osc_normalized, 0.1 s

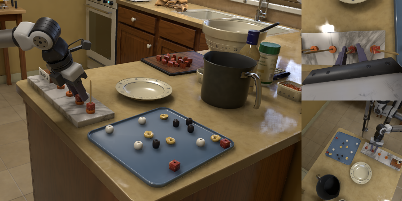R 666 80 49, 47 3 -88, 8 -100 0, 29. Camera 142 -720 466, 66 63 -41, 71 -70 7

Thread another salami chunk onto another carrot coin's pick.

[-0.010, 0.001, 0.025, 0.000, 0.000, 0.000, 0.46]
